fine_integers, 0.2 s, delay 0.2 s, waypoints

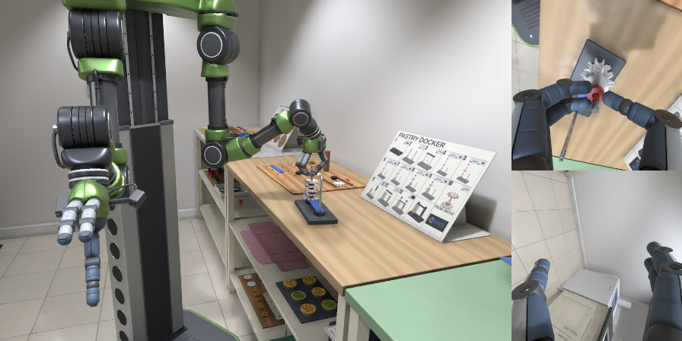R 533 -537 227, 74 -50 -45, 37 -25 89, 126, tips 0 -75 146, 12 74 147, -12 74 147. L 387 368 126, -1 -3 -100, 38 92 -3, 12, tips 0 15 128, 12 -14 131, -12 -14 131. Base. Camera 976 -742 482, -58 77 -26, 80 61 1
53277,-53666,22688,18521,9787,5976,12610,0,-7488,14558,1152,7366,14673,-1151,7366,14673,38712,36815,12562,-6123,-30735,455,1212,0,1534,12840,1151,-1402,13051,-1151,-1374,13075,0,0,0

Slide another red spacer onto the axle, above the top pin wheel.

53284,-53572,22733,18511,9793,5960,12610,0,-7483,14560,1152,7360,14675,-1151,7360,14675,38715,36870,10913,-6037,-30724,706,0,0,1283,12730,1151,-1114,12918,-1151,-1074,12775,-14,18,-1
